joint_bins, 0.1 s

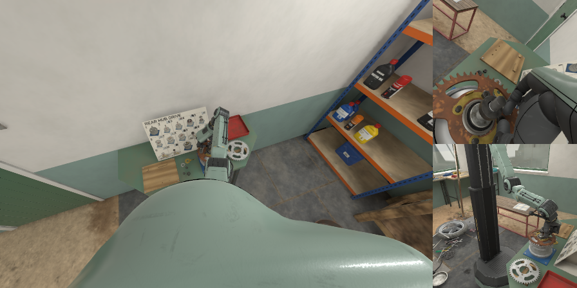R joints 18 33 56 30 -101 -109, 622 -80 144, 1 -8 -100, -6 99 -8, 3, tips 23 40 129, 24 71 131, 8 54 76, -14 51 68. Torso joints 826. Base. Head -14 58. Camera 97 -17 993, 52 -13 -84, -24 -97 0

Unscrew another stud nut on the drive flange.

128 128 128 128 129 128 11 128 128 127 128 128 128 128 129 130 128 128 129 128 128 128 128 128 128
